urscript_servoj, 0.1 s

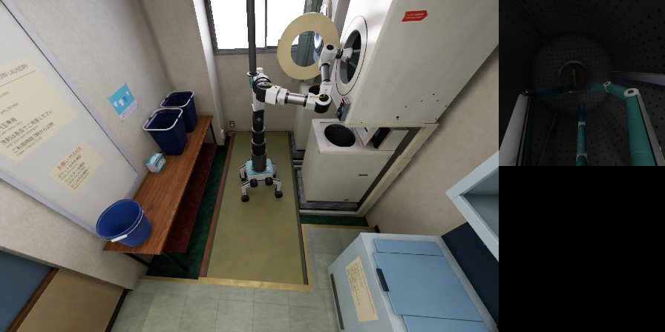R joints 84 32 -65 110 8 -97 -77, 744 -177 1500, 95 -28 -13, 5 57 -82, 41, tips 0 -27 200, 24 13 199, -23 13 200. Torso joints 478. Base. Camera -165 -1411 1950, 3 68 -73, 99 -10 -6
servoj([1.4648, 0.5553, -1.1323, 1.9247, 0.1380, -1.6864, -1.3507])
rq_move(195)
set_thumb([0.000, -0.027, 0.200])
set_index([0.024, 0.013, 0.199])
set_middle([-0.023, 0.013, 0.200])
set_torso([0.478])
set_base([0.000, 0.000, 0.0000])

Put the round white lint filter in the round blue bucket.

servoj([1.5397, 0.5280, -1.2124, 1.7038, 0.1907, -1.5400, -1.5474])
rq_move(194)
set_thumb([0.000, -0.028, 0.200])
set_index([0.024, 0.014, 0.199])
set_middle([-0.024, 0.014, 0.200])
set_base([0.000, 0.000, 0.0001])
